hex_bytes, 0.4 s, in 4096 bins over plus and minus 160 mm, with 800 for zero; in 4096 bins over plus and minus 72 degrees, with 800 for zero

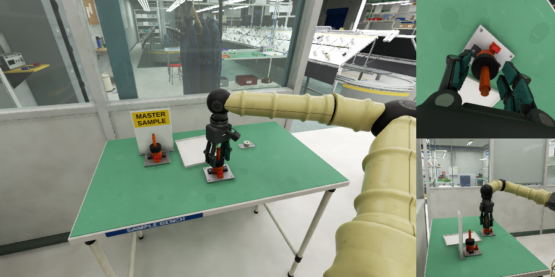R 37 452 600, 0 100 0, -81 0 -58, 60. Camera 532, 0 52 86, 100 0 0

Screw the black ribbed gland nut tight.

7FD8008087FB8044DB76F
